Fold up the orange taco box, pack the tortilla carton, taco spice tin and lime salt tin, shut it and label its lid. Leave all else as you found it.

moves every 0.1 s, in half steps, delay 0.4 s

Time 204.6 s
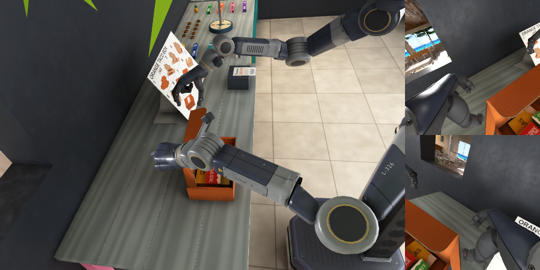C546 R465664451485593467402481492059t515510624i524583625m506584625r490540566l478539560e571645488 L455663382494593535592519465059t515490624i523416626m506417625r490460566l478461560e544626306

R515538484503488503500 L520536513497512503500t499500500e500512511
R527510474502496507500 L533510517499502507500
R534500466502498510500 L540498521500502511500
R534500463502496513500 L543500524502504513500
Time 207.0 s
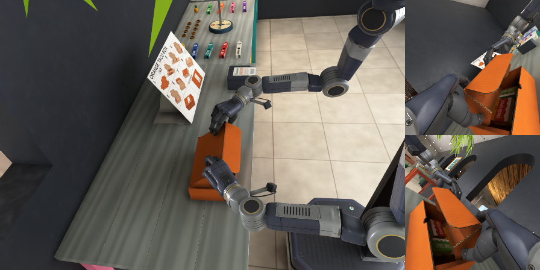C546 R490691437447573457452432444058t516510625i524584625m506583625r490540566l478539560e604670469 L483691389461573556530568433057t515489625i524417626m506417625r490460566l478461560e582666318

R507484504523512469500t501499500i500499500m500501500 L510486490469486477500t500503500i500497500m500497500e457448444
R506486505521512468500t500498500i500499500m500502500e470480538 L508484491469486477500t498502501e450448457
R506488505520514467500t500496500i500503500m500505500 L507486493472484474500t498503501i500497500m500497500
R507488504514518467500i500504500 L507488498479480472500t499503500m500497500
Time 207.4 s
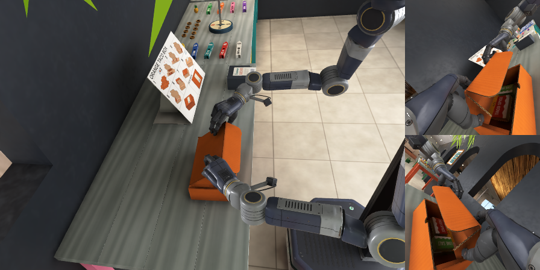C546 R491690438454581464444442441058t515511625i524585625m506582625r490540565l478539559e604670471 L484690388466581547538558428061t517491624i524415626m506415625r490460566l478461560e580663313

R510488498506524470500t500497500i500504500m500505500 L508488500486476471500t499504500i500496500m500496500
R511488497500526470500t500495500i499505500m500505500 L510490501490474469500m500496500
R510490495499526469500t500495500m500505500 L511490502493472469500t500504500i500496500m500496500
R510490495497528470500t500494499i499503500m500505500l501500500 L511490502495472470500t500503500i500497500m500497500
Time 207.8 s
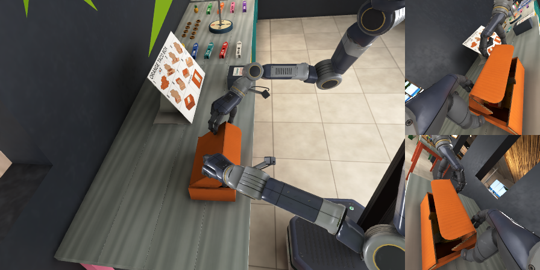C546 R493688439473595483427468440063t516508625i524588625m506585625r490540566l478539560e598666478 L486688385478595524555532423068t516495625i524411626m506412625r490460566l478461560e570652303

R510492495497528470500i500501500 L511492502495472470500i500498500m500498500
R508492491494530478500 L509494505498470476500
R505494488490532485500t500502500i500498500m500499500 L509496508505468483500t500499500m500501500e489498512
R505498486487534493500t499501500i500497500m500498500 L510496512510466490500t500493501i500504501m500504500r500500499l501500499
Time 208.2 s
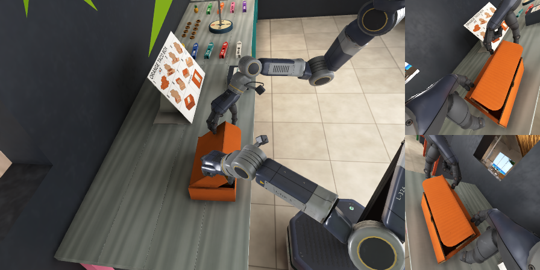C546 R495686439494599488412489455075t516503625i524594625m506592625r490540566l478539560e591663480 L488686385497599513574511433078t515499625i524406625m506407625r490460566l478461560e563648305

R504500484487538499500t499503500i500496500m500497500 L509498517513464495500t500492501i500504501r500500498l501500498
R502498483486538501500t500507500l500500499 L508500518514462497500r500500497l500500497
R502500483486534503500t501510501i500497501m500497500r500500498l500500498 L508502515515464498500i500502500r500499498
R502504489490524507500t501509501i500496501m500495500r500500497 L505504513512476505500
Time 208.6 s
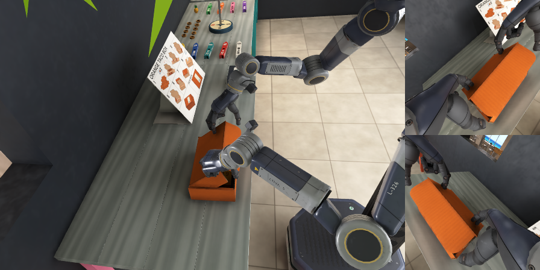C546 R497684437508598483403504477081t516499624i524595625m506595625r490540566l479539560e586661479 L490684386512598515588496452082t515501624i524403625m506405625r490460566l478461560e558647307

R500504494496512513500t500507500i500496500m500494500l500500498 L503506508507488510500
R500504497499504516500t500504500 L502506504505496513500
R499506499499502516500t500504500i500498500m500495500 L499506501505498515500m500502500r500500499
R499506499501502517500t500505500i500497500m500495500 L499506501503498517500t500498500i500501500m500503500l501499499
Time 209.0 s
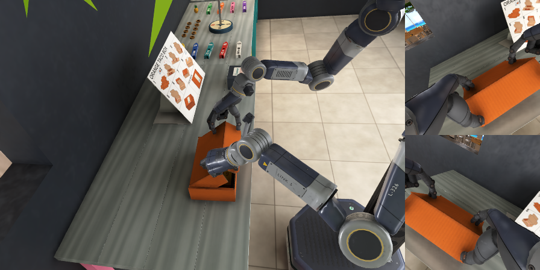C546 R497684433501596471400503505072t515505624i524591625m506592625r490540566l479540559e590665473 L491684390509596528598497479072t515494625i524407626m506407625r490460563l479461557e563653311

R499506499501502517500t501506500i500496500 L499504501503498517500t500497500i500502500m500503500e528516502
R499508499501502517500t501506500m500497500 L499504501503498517500t500496500i500503500m500503500
R497508497501502517500t501507500i500497500m500497500 L499506501505498515500t500500499i500504499m500507500r500501504l500501503
R497506497501502517500i500497500m500497500 L499506501506498517500t500495499i500509499m500510500
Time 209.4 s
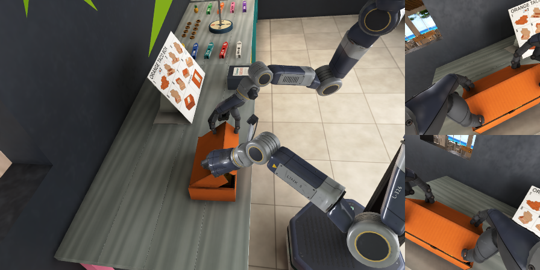C546 R496685433490594469401493511063t515510625i524587626m506587625r490540563l479540557e597669469 L491685391498594533599507485070t515493625i524408626m506409625r490459563l478461557e569658313

R500508497499502518500t500506500i500497500m500496500 L500506500505498518500t500494499i500510499m500503500
R506516497501502520500t500506499i500496499m500495499 L507514501502498518500t500501500i500501500m500501500l500500501
R513524495502500521500t501507499 L514524499504498520500t500498500i500499501m500502500r500499499l500500499
R520536494504500523500t501507499i500497500m500496500 L521536498502500521500t500493499i500503500m500507499r500499498e576526530
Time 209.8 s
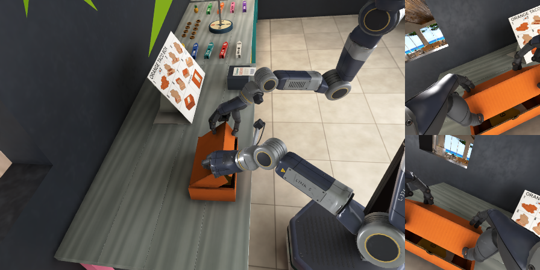C546 R495687433477592469403480512054t515514625i523583626m506584625r490540563l479540557e604671465 L490687392486592536597520487062t515490625i524411626m506414625r490459563l479460557e576662314

R522542494505502521500i500498500 L525542499501500520500t500493499i500505500l500499498e576522533
R517530494503502511500m500495500 L518528501500498511500r500500498e548514525
R507514495r500501500 Le515504511
Rt501506499i500498500m500494499
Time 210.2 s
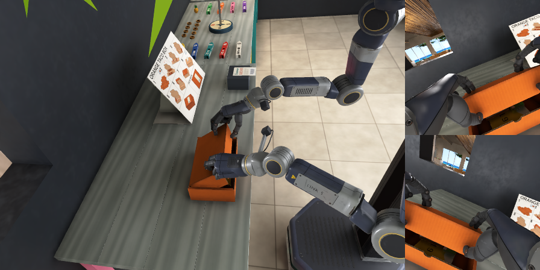C546 R496689432463588470407466513047t514517624i523578625m506581625r490540563l479540557e613674458 L490689392472588538593535489056t515487625i524417625m506418625r490460565l479461559e588668319

hold
R501502499l500500499
Rr500500499 L503502500
Rt500504500m500496500
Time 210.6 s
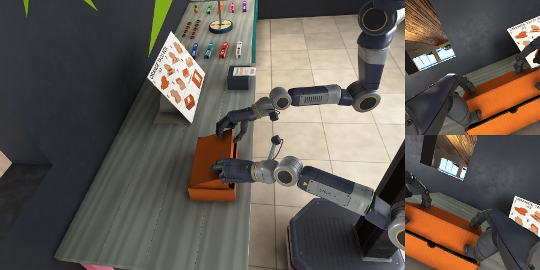C546 R498695432454585473411456513044t515519624i523577625m507581625r490540563l479540557e622674449 L493695392463585538589544490046t515481624i524422625m506420625r491459563l478460557e599671324

R503498497500498489500t500501500m500499500r499500500 L503500500497500489500t501500500m500503500r499500501
R506496497499500477500t500499500i500501500m500501500r500500501l500500501 L506498500495500479500t500504501i500499500m500500501r500500502l500500501
R506496500499502475500t500498500i500503500m500502500 L507496498493500475500t500505501i500498500m500499501r500500502l500501502
R506496500499500475500t500501500i500501500m500499500 L507496498493500475500t500506500i500496500m500498500r500500502
R506492500499500475500t500499500i500502500m500501500e454494550 L506494500493500475500t500505500m499498499r500500502
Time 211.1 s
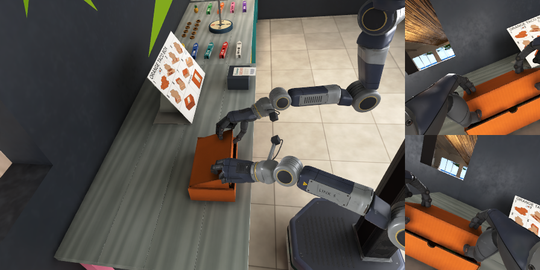C546 R498695432454585473411456513043t515519624i523575625m507580625r491541562l479540556e622674449 L493695392463585538589544490045t515481624i524422625m506421625r491459563l478460557e599671324

R506494500499500475500t500496500i500504500m500503500 L506494500493500475500t500504500i500497500m499499499l501500501
R506496500500500473500t500491500i500508500m499506499r500500501l500500501 L507494498495498476500t500504500i500496500m499499499
R507500498501500476500t500494500i500504500m499503499r500500502 L507500498495498479500t500502500i500497500
R510518498501502493500t500495500i500504500m499504500l500500501 L510518498497500494500m500501500
